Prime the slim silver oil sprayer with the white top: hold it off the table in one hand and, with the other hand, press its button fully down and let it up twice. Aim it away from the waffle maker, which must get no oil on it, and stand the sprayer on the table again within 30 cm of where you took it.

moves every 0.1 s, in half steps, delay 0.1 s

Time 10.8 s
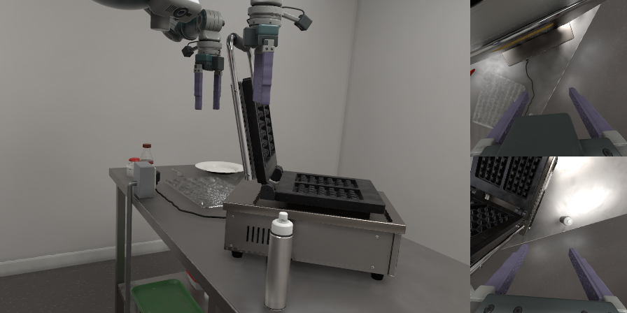C510 R515508443503600503513503401080e492417400 L483517516503600498451499413080e450455563

hold
R501506497500502494500 L499500503497502499500
R502518493499504485500 L499498503494506496500
R500532487498506477500 L498498505492510494500
R501542485497508469500 L496498508487514492500
R501546485498510465500 L495498510486516490500
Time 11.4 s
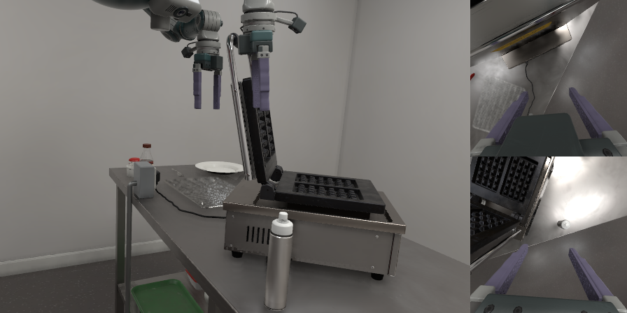C510 R516513441516599502509500400080e491417400 L482517516506600492446497416080e447455567

R501548485499510462500 L493496511484516491500
R503546484498512460500 L493494509484518491500
R503544484498512460500 L493492509484518491500
R503544484498512460500 L493490509485516488500
R505544483498510460500 L490488508485516488500
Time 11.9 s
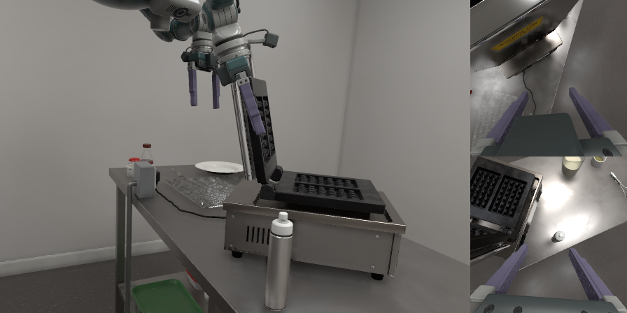C510 R516524437545589498500498400080e487431398 L481515519512597478435491425080e439454575

R502544482498510460500 L486488509484516491500
R502542482497510461500 L484484508484518491500
R502544482497510461500 L480478505484516491500
R504544482497510461500 L473470501486516490500
R504544482497510461500 L470468500486516490500
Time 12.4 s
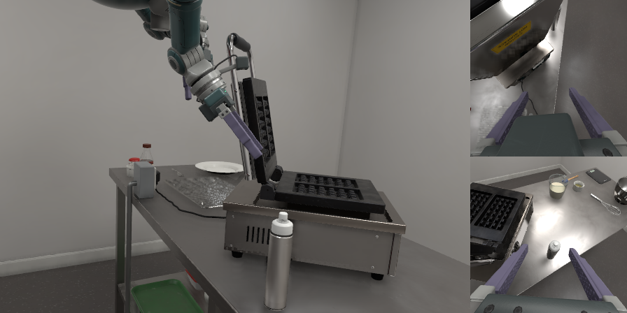C510 R516535432570571492490498400080e475451401 L477511520516592464424488436080e430452583

R507542483497510463500 L470466500487516492500
R510538486499508468500 L475470501487512494500
R516536486499506475500 L479474501492510494500
R515526488499504485500 L485484501494506496500
hold
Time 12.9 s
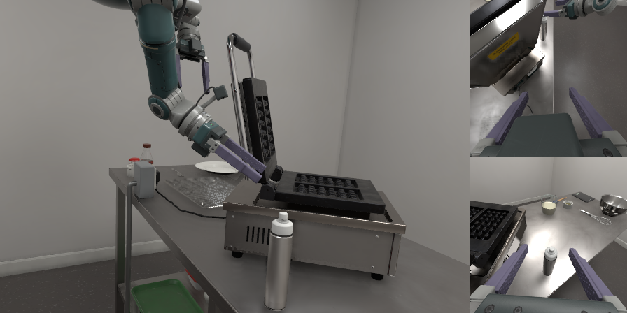C510 R519544429584552486484500401080e466465409 L471504520517588455418488444080e422448588

hold
R500500500500500500500
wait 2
L500502500
R500508500e500510500 L500508500e503506501
R500522500e500524500 L500522500e503520501
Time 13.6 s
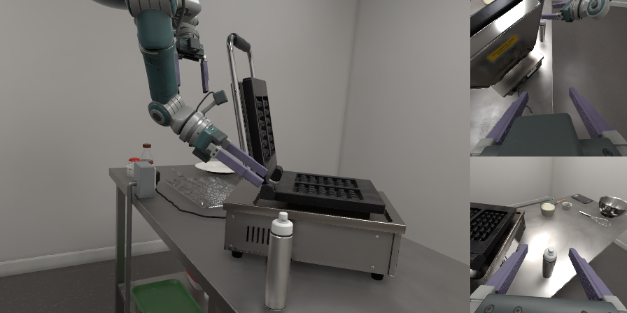C510 R519544429585552486484500401080e465465410 L471504520517587455418488445080e422448588

R500540500e501540502 L500538500e500538500
R500554500e500550506 L500552500e499548498
R500558500e499554509 L500558500e499552498
R500554500e498552505 L500554500e499550498
R500546500e500548500 L499548498e500548500
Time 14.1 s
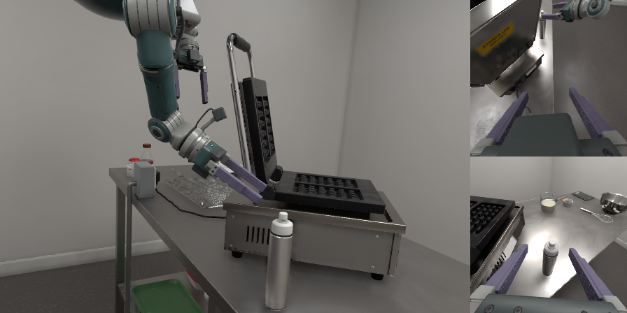C510 R519555429585552486484500401080e465476411 L471515520517588455418488445080e422459588

R500546500e500548500 L500546500e500548500
R500546500e502548499 L500546500e500548500
R502546499e500548500 L500546500e500546500
R500544500e500546500 L500544500e500546500
R500546500e500546500 L500546500e500546500
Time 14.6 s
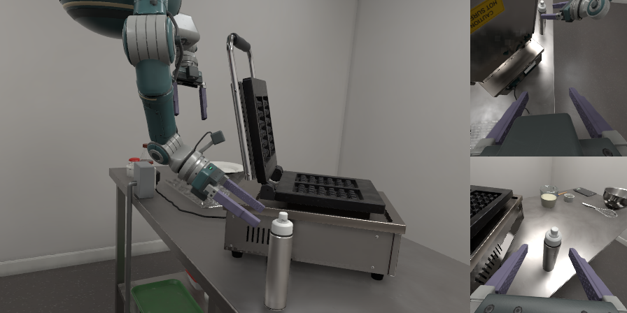C510 R519566429585552486484500401080e465487411 L470526520517588455418488445080e422470588

R500544500e501544497 L500544500e500544500
R500534500e504540492 L500534500e503540503
R500518500e503524490 L500518500e501526504
hold
hold
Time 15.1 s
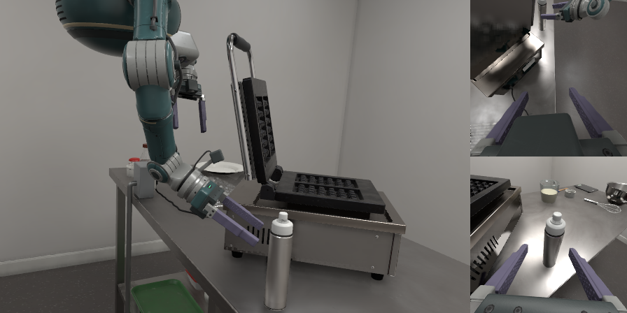C510 R519574429584552486483500401080e466495409 L470534520517587455418488445080e422478588

hold
hold
hold
R519508487
R537518474
R556528472
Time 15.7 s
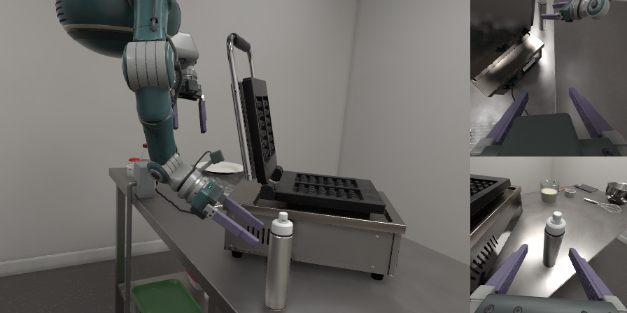C510 R521575428584552486484500401080e467495410 L470534520517588455418488445080e422478588

R561536480
R558536490
R548530491500500500460
R535522496500500500460
R524516496500500500460
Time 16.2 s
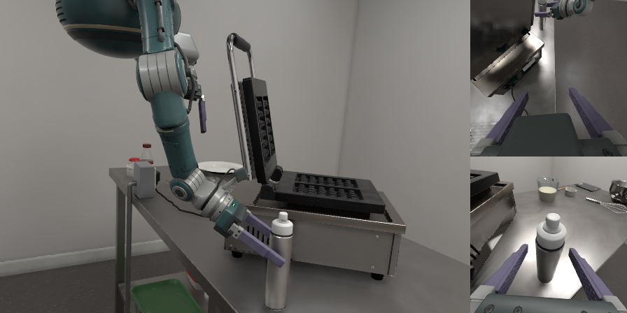C510 R534582424585551486484500401080e471500418 L470534520517588455418488445080e422478588

R514510497
R504504499500500500460
R500500500500500500460
R500500500500500500460
R502500499498500501460
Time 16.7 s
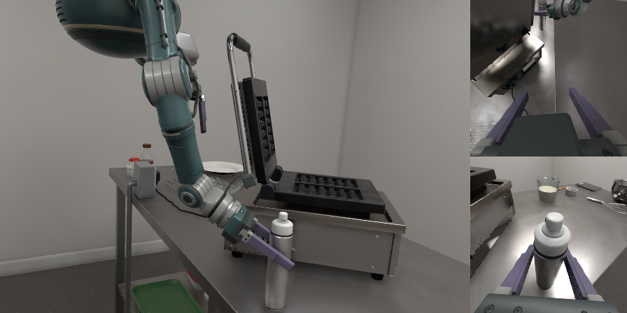C510 R536584423585551486484500401046e472500419 L470534520517588455418488445080e422478588

R500500500498500501490
R500500500500500500490
R499500498500500500490
hold
hold
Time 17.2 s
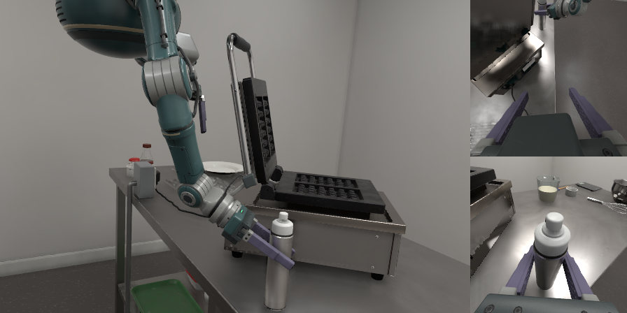C510 R536584423585551486484500401045e472500419 L470534520517588455418488445080e422478588

R500478500 L500498500500500500460
R495456504 L497498499500500500460
R474438518500490500500 L497496499500500500460
R447440536500480500500 L495498498
R421458552500470500500 L495498498
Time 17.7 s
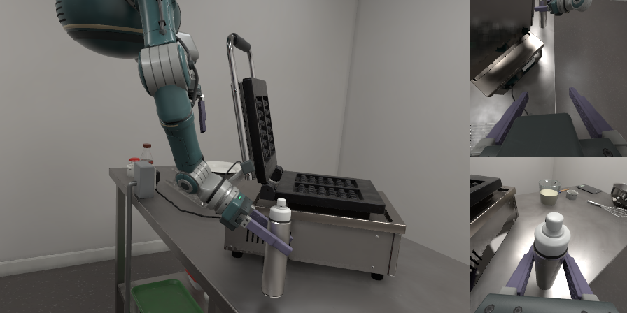C510 R532574426585552491489499401045e471493409 L470533520517588455418488445073e422478588

R407478565501466497500 L495498498500500500460
R398492571501462497500 L495500498500500500460
R396494571502462499500 L495502498500500500460
R395494569500460500500 L495502498500500500460
R396496571500460500500 L495502498500500500463
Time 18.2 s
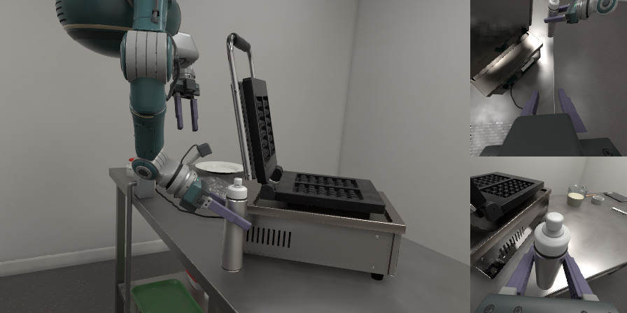C510 R508571442584551516519500402045e464491406 L469533520517588455418488445028e421478588

R400496576500460500500 L495502498
R404494581500460500500 L495504498
R413494589500460500500 L496504499
R418494597501458502500 L496504499
R430494608501458502500 L496504499
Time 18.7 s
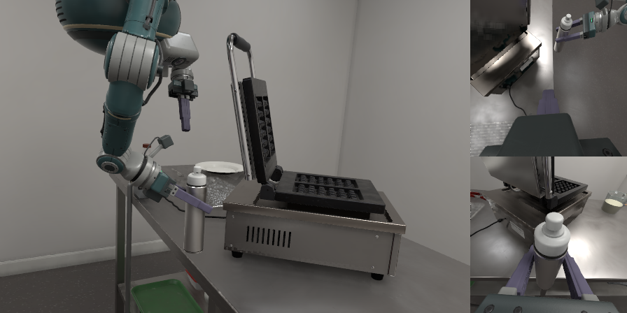C510 R486570462574552542550500413045e458494408 L468534519517588455418488445000e421478588

R442494612500458500500e504520524 L497504497
R458494619502458499500 L497506499
R467494622500458500500 L497506499
R474494624501460502500 L496506499
R475494626501460502500 L496504499
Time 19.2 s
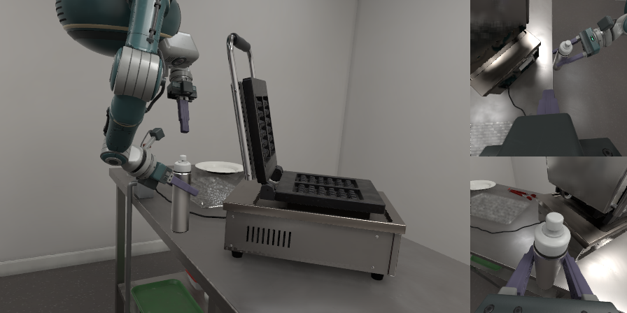C510 R475568490556552565576500434045e460499415 L467535519517588455418488445000e420479588

R479494624500462500500 L497504499
R480494622500462500500 L497506499
R482494615500464500500 L497506499
R482496604501466502500 L497504499
R485496588501472502500
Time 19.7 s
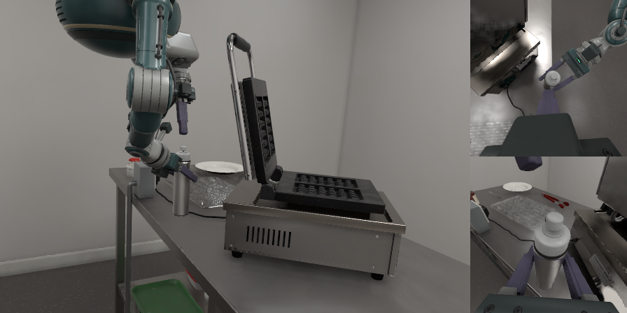C510 R470567518534551579592500460045e464506427 L466536519517588455418488445000e420479588

R488496566500478500500 L500502500
R493496539500488500500
hold
L499500498
hold
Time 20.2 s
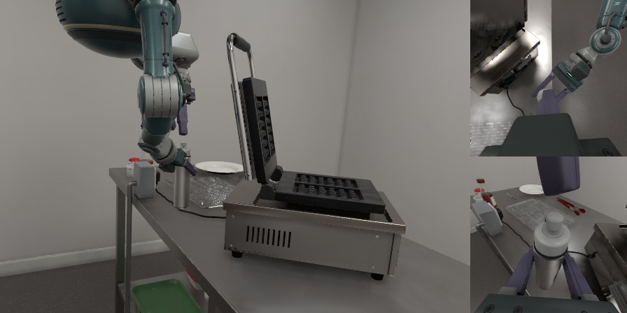C510 R468567527526551582595500469045e466507432 L466537518517588455418488445000e419479588

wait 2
L500514500
R500500500 L502530499
L501540497498500501500
R500500500 L501540497
L500540500
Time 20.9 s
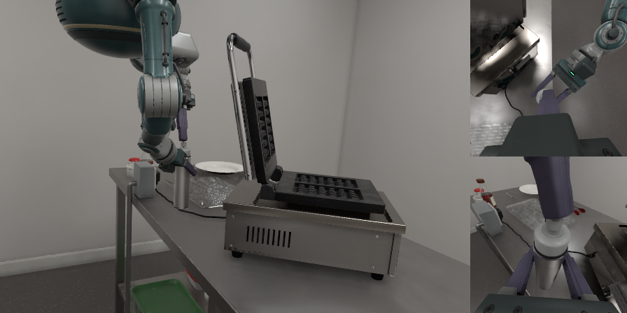C510 R468567527526552581595500469045e466507432 L466543518517587454418487445000e419482586

L498540501
L496532501
hold
L495524504
hold
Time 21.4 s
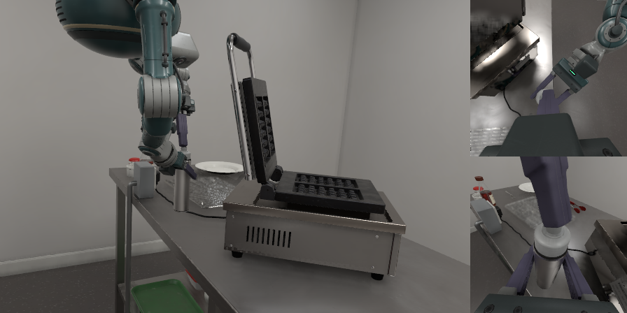C510 R468569526526552581595501469045e465507433 L466545517518586453417488445000e418483586

hold
R500500500500500500500 L500500500500500500510
R499500498 L500500500500500500505
hold
hold
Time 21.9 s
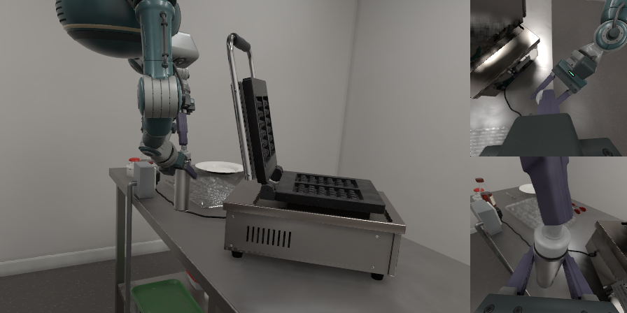C510 R468569527526552581595501469045e465508433 L466544517519586452417488445000e418483586

hold
L503494503
L500486500
L503484501
L503492501
